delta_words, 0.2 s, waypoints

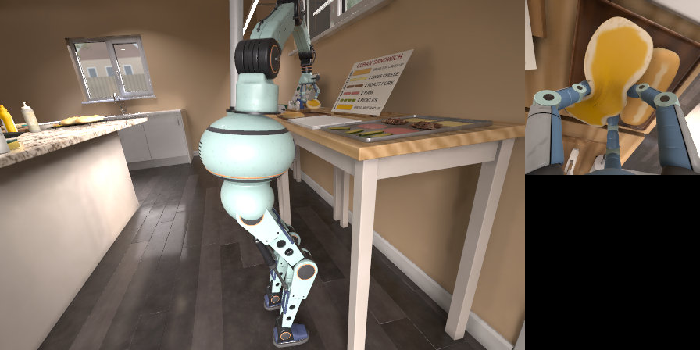R 258 57 1433, 0 100 1, -100 0 2, 51, tips 0 -41 147, 25 15 147, -25 16 147. Base. Camera 1028, -3 32 95, 100 9 0

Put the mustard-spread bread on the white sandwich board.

R right 2 up 1 near 43 cw 23 close 15t500502500i499499500m501499500 B500500500
